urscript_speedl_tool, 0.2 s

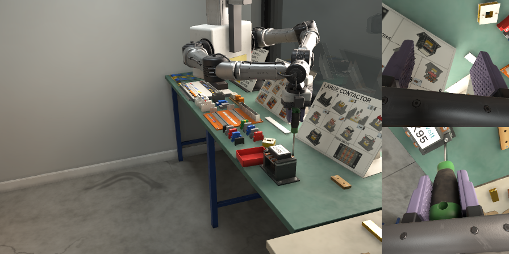R 351 500 1164, 0 100 0, 100 0 -3, 31. L 422 503 1369, -4 100 -4, -72 0 69, 75. Base. Camera 763, -3 40 92, 100 7 0

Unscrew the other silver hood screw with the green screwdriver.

speedl(in_tool([0.000, 0.008, 0.002, -0.01, 0.02, 2.24]), a=5) # right
rq_move(255) # right
speedl(in_tool([0.000, 0.000, 0.000, 0.00, 0.00, 0.00]), a=5) # left
rq_move(52) # left
set_base([0.000, 0.000, 0.00])
